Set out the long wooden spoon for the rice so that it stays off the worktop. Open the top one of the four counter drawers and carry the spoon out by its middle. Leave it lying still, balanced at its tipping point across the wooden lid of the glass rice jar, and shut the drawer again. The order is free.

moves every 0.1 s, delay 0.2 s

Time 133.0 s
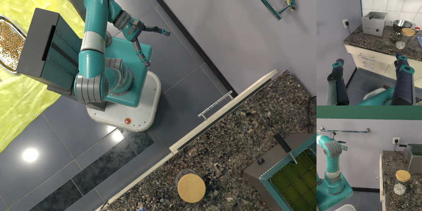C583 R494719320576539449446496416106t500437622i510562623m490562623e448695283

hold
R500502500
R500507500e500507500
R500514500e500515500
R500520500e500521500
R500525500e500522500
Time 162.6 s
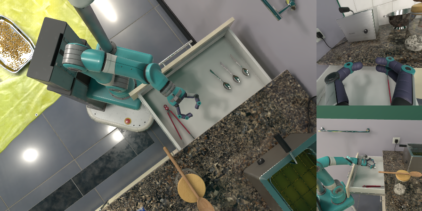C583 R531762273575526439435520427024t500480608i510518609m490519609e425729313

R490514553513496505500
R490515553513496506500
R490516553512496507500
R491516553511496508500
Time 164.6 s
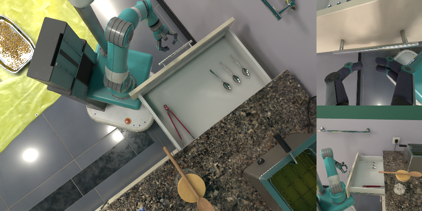C583 R511819354553570451422518441024t500480608i510518609m490519609e462732339

R532500459498500500500
R536500454499500501500i500501503
R536500452499499501500i500502503
R535501453498499501500i500502503
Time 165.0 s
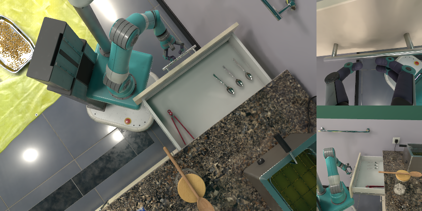C583 R520822341551569449420516441024t500480608i510518607m490519609e467732336

R535501454498500501500i500502503
R535501454498500501500i500503504
R535500453498500501500i500503504
R535501453498500501500i500504504
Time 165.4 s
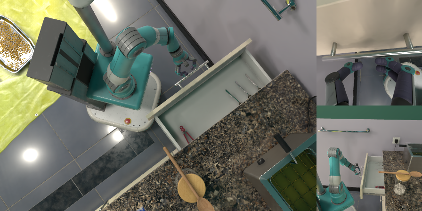C583 R534822322550569448420513441024t500480608i510517608m490519609e473731328

R535501454498500501500
R535501454
R535500454498500501500i500505503
R535500454
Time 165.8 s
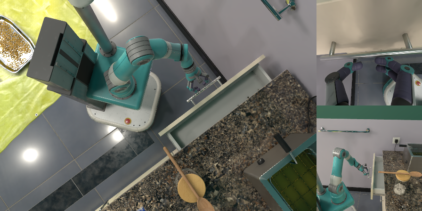C583 R548822303548569446420509441024t500480608i510517609m490519609e480733321

R533500457498499501500
R529500462i500505502
R523500471499500500500
R516499478499500500500i500503501
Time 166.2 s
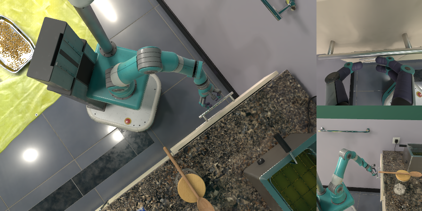C583 R562822284547569444420506441025t500480608i510519610m490519609e489737313

R510499486i500500499
R507500492i500497498
R504500496
Ri500496499
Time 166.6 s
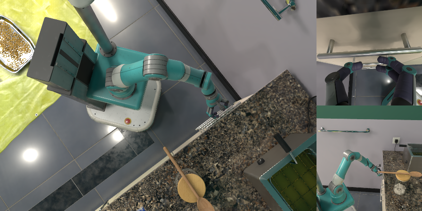C583 R569822274546569444420505441026t500480608i510522611m490519609e493740308

hold
Ri500495499
R502498499t500495500i500500499m500505499
R499495503t500487502i500510502m500513502
R496491508t500484508i500522513m500521512
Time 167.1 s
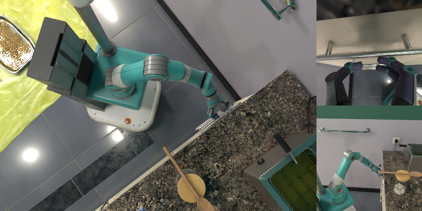C583 R570823274546568444419506441026t500480608i510522609m490519609e494741308

R489484515t500482512i500522513m500516512
R484481521t500488510m500509508
R482479524i500504503m500504503
R482480523i500498500
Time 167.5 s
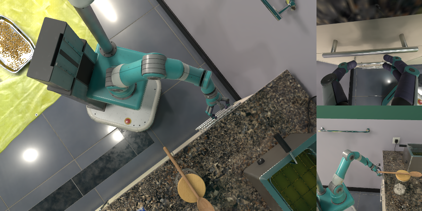C583 R568819276546568444420506441060t500464615i510540620m490538619e491738310

R486484518i500497500
R490489513
hold
R499499502t500499500
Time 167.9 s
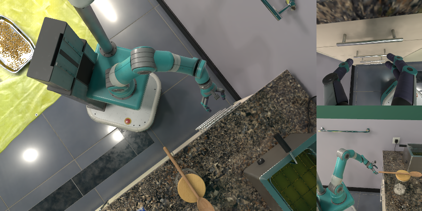C583 R561811286547568444420506440070t500458621i510543622m490541622e482733313

R500500500
hold
hold
hold
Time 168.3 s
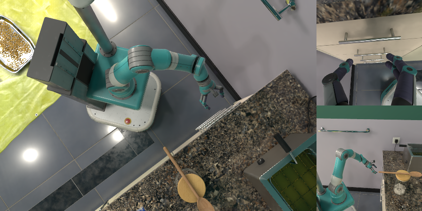C583 R560810287546568444420505440070t500458621i510542622m490542622e480732314

hold
hold
hold
hold
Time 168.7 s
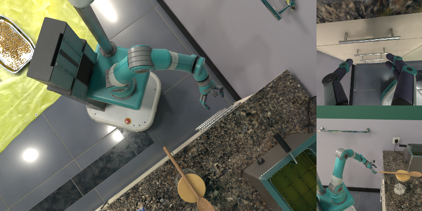C583 R560810287546568444420505440070t500457621i510542622m490542622e480732314

hold
hold
hold
hold
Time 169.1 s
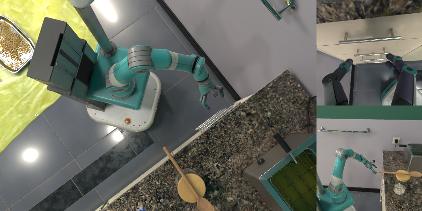C583 R560810287546568444420505440070t500457621i510542622m490542622e480732314

done
